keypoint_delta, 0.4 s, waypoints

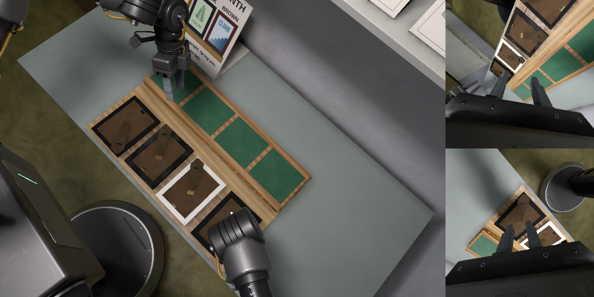R 94 907 64, 0 100 0, -97 0 -23, 26. L -64 800 438, 6 90 -42, 38 37 85, 46. Base. Camera 1108, 7 94 33, 100 -8 0

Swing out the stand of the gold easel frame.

R487535492489500521512500479 L514523471533469434480476476 B500500500
